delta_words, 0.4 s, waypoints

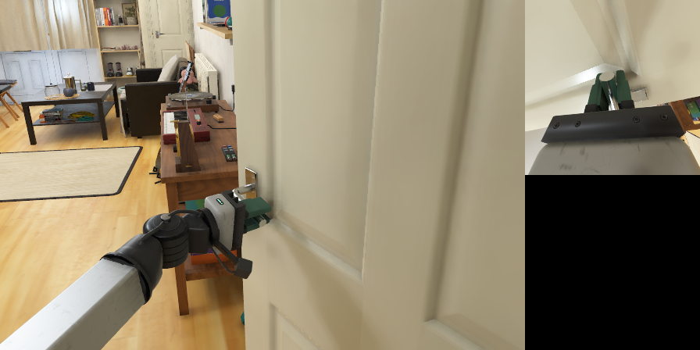R -12 353 729, 83 0 56, -12 98 18, 16. Camera 1377, -1 36 93, 100 2 0

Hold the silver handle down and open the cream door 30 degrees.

R left 60 up 14 near 50 tipnear 8 ccw 6 tipright 6 close 16
